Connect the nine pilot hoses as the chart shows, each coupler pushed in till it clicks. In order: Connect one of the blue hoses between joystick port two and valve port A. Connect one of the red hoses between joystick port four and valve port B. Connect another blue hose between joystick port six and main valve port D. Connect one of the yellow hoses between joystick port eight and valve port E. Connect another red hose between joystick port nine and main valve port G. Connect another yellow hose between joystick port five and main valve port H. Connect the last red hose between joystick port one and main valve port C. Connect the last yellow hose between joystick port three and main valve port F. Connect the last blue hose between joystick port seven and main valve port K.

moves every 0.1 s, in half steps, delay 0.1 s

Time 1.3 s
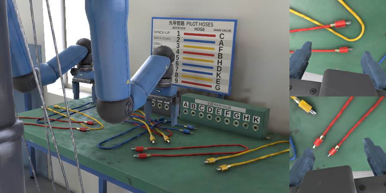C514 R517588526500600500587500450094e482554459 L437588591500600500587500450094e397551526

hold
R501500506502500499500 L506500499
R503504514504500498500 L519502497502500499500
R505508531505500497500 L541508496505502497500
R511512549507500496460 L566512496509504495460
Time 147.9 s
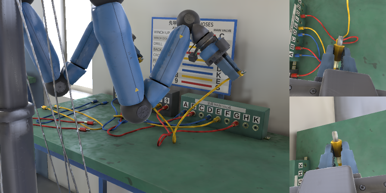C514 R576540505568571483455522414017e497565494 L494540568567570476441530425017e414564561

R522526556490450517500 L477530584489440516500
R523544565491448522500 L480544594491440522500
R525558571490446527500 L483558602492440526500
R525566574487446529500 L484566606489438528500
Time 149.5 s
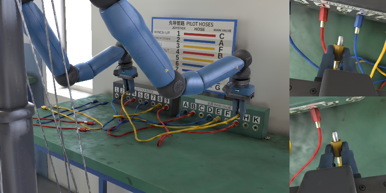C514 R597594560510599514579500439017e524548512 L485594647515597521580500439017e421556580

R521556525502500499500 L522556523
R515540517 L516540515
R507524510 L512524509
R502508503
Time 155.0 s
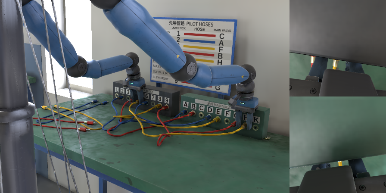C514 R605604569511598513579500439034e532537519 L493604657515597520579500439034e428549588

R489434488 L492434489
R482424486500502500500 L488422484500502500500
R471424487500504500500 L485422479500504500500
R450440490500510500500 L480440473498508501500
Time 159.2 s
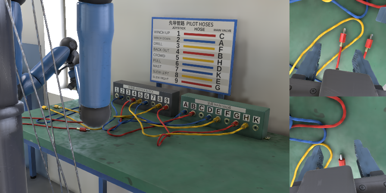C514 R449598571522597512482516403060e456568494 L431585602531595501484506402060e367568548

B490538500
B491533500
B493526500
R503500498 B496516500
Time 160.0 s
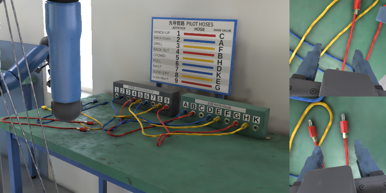C514 R430598579523597511482516403060e440568500 L413585610531595501483506402060e351568554

hold
hold
R498504501497500500474 B500500500
R506510498496502498500
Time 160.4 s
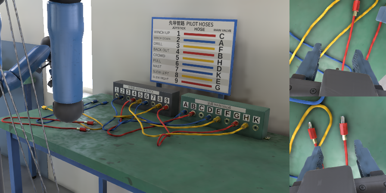C514 R430598579523597511482515403060e440568501 L413585610531595501483506402060e351568554

R512520493494504499500
R517528493490504500500
R518534491486504498500
R517538493485506496500
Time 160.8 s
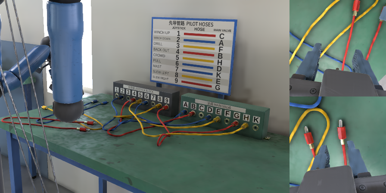C514 R433603578524597505480509402034e440568501 L413585610531595501483507402060e352568554

R512540493486504498500
R509538496489504498500
R505536496
R502532499
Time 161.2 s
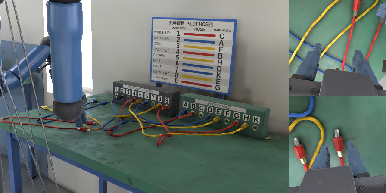C514 R436612576526597494477500403034e440568503 L413585610531595501483506402060e351568554

R502522499500500500500
R500514500
hold
hold
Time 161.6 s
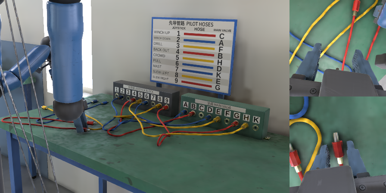C514 R436617576526596494477500403034e440568503 L413585610531595501483506402060e352568554

R499502498500500500466
hold
hold
hold
hold
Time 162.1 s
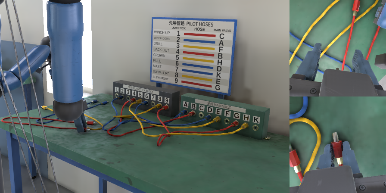C514 R436617576526596494476500403017e440568502 L413585610531595501483506402060e352568554

hold
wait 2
R494502502
R488502504
R479500505 L502498499
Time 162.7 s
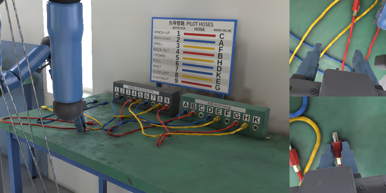C514 R435617576526596494476500403017e440568503 L413585610531595501483506402060e352568554

R470496507501498502500 L506498495
R472488509508492504500 L520496483
R476482508518484507500 L533496471498500501500
R486482505529474513500 L543498461497500502500
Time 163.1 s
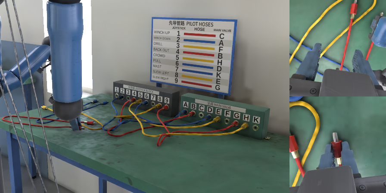C514 R430615578524597499481504402017e439568504 L416585607531595501483506402060e351568555

R495482506539464519500 L546500458495500504500
R498484504542458524500 L536502468
R497486502542456526500 L521504482497500502500
R494488502535462521500 L508504491
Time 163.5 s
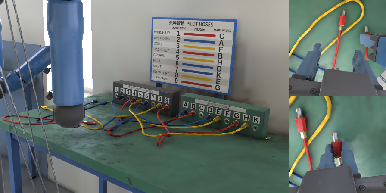C514 R428611579501594535509535407017e445567481 L425585599528596498483503402060e353568558

R496490501526470515500
R498494501514482512500
R498498501505492506500
hold
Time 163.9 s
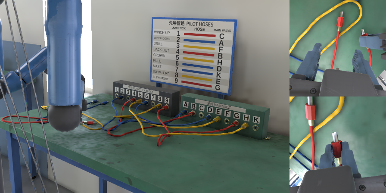C514 R427609579486588546519548414017e444566473 L425586599528596497483502402060e353568558

R500502500500500500500
hold
hold
hold
hold
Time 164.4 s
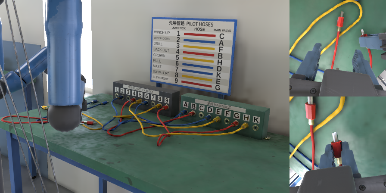C514 R427610579486588546519548414017e444566473 L425586599528596497483502402060e353568558

L504506499
L513512498501500504500
L525522494500500510500
L537532493499500513500
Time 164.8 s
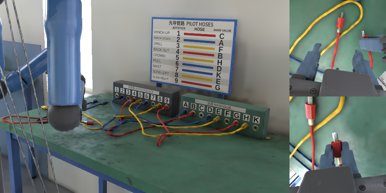C514 R427610579486588546519548414017e444566473 L428589599525597498483502402060e355569560

L541540492502498516500
L543540491502498516500
L537532493499500513500
L524522495499500508500
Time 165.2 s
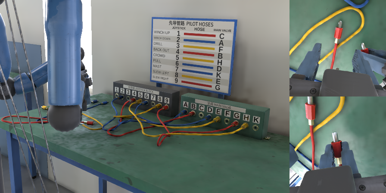C514 R427610579486588546519548414017e444566473 L437597597513599498483500401060e363568564

L510510497501500504500
hold
L500500500
hold
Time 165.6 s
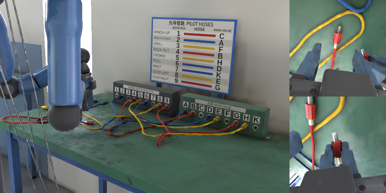C514 R427610579486588546519548414017e444566473 L438598597511599499483500401060e365568565

L500500500500500500468
L500504500499500498500
L502508499499500496500
L503518500498500491500
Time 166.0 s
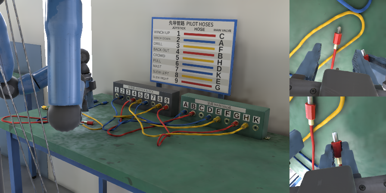C514 R427610579486588546519548414017e444566473 L439600597513599498483500401059e364568564

L501526502499500488500
L501534502498500487500
L504538502498500487500
L504538502499500488500
